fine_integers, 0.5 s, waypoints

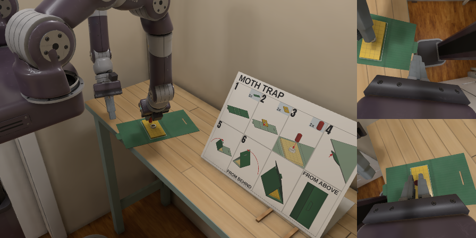R 417 -5 58, 18 62 -77, 96 -29 -1, 13. L 308 74 61, -17 -49 -85, -96 29 3, 0. Base. Camera -108 -844 695, 51 66 -55, 78 -62 -1
41698,-483,5820,-21050,-15538,-7515,1307,30765,7419,6065,15940,-21220,4147,0,0,0,0

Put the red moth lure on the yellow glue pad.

42568,-915,3756,-21129,-15463,-7503,891,30777,7439,6063,15947,-21225,4137,3,22,-3,-4
